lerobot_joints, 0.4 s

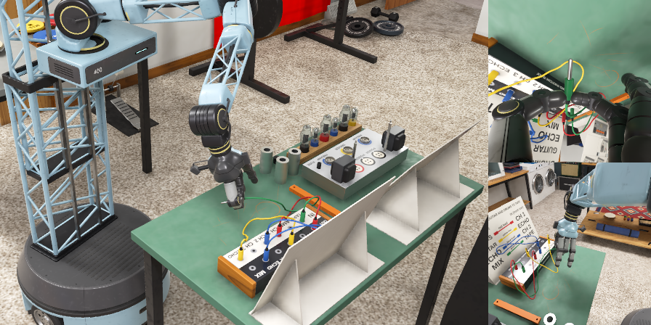R joints -31 78 -68 106 -76 -73 -16, 760 -107 128, 29 20 -94, -48 87 4, 5, tips 0 -17 156, 30 95 176, 0 12 159, -30 94 176. Torso joints 641. Base. Camera 1485 -1294 1184, -43 71 -55, 83 55 5
{"j1.pos": -31.3, "j2.pos": 77.6, "j3.pos": -68.0, "j4.pos": 105.8, "j5.pos": -76.1, "j6.pos": -72.7, "j7.pos": -16.5, "grip.pos": 3, "thumb_x.pos": 0.0, "thumb_y.pos": -16.9, "thumb_z.pos": 155.8, "index_x.pos": 30.3, "index_y.pos": 94.8, "index_z.pos": 175.9, "middle_x.pos": 0.0, "middle_y.pos": 11.6, "middle_z.pos": 159.4, "ring_x.pos": -30.3, "ring_y.pos": 94.4, "ring_z.pos": 176.4, "t1.pos": 641.2, "forward.pos": 0.0, "left.pos": 0.0, "turn_left.pos": 0.0}

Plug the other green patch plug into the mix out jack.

{"j1.pos": -20.8, "j2.pos": 75.0, "j3.pos": -64.7, "j4.pos": 101.2, "j5.pos": -62.8, "j6.pos": -77.6, "j7.pos": -26.0, "grip.pos": 0, "thumb_x.pos": 0.0, "thumb_y.pos": -2.9, "thumb_z.pos": 147.9, "index_x.pos": 30.3, "index_y.pos": 95.0, "index_z.pos": 175.7, "middle_x.pos": 0.0, "middle_y.pos": -13.8, "middle_z.pos": 142.6, "ring_x.pos": -30.3, "ring_y.pos": 94.9, "ring_z.pos": 176.5, "t1.pos": 642.8, "forward.pos": 0.0, "left.pos": 0.0, "turn_left.pos": 0.0}
